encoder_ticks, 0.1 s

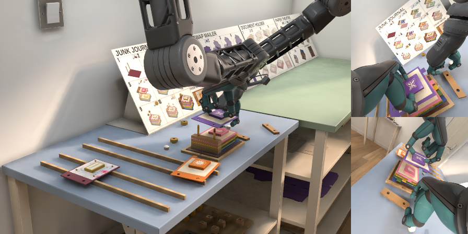R joints 2 55 -62 102 74 -33 -72, 210 -177 16, 0 0 -100, -7 100 1, 16, tips 17 25 106, 17 69 108, 7 44 74, -10 40 66. L joints -18 7 -73 100 -53 -88 90, 150 -68 97, 1 -1 -100, -96 -28 0, 25, tips 17 -19 107, 17 -73 108, 6 -45 63, -10 -44 55. Torso joints 648. Base. Camera -704 787 496, 74 -60 -32, -63 -78 0
2071,2670,1339,3212,2894,1670,1226,16,17,25,106,17,69,108,7,44,74,-10,40,66,1842,2122,1219,3190,1450,1047,3073,25,17,-19,107,17,-73,108,6,-45,63,-10,-44,55,648,0,0,2048

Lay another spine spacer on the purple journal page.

2071,2670,1339,3212,2894,1670,1226,17,17,25,106,17,69,107,7,44,74,-10,40,65,1840,2123,1235,3198,1481,1055,3060,10,17,-24,106,17,-70,106,6,-45,63,-10,-44,55,648,0,0,2048
